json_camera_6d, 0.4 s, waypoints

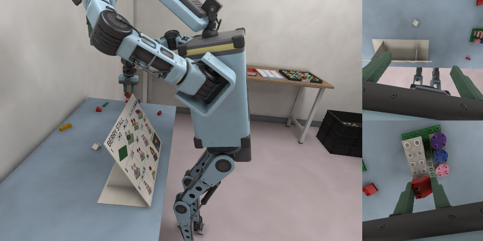R -328 -165 1434, -10 88 47, 100 8 5, 31. L -317 -322 913, -9 88 47, 23 -44 87, 110. Base. Camera 681, 9 -88 -47
{"right": {"position": [-0.328, -0.165, 1.434], "rotation": [-0.005, -0.475, 0.880, 0.995, 0.084, 0.051], "gripper": 0.031}, "left": {"position": [-0.317, -0.322, 0.913], "rotation": [-0.968, -0.191, 0.162, 0.232, -0.442, 0.866], "gripper": 0.110}, "base": [0.000, 0.000, 0.000]}

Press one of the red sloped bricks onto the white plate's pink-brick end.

{"right": {"position": [-0.330, -0.156, 1.438], "rotation": [-0.005, -0.475, 0.880, 0.995, 0.084, 0.050], "gripper": 0.000}, "left": {"position": [-0.317, -0.322, 0.914], "rotation": [-0.968, -0.190, 0.162, 0.232, -0.442, 0.866], "gripper": 0.110}, "base": [0.000, 0.000, 0.000]}
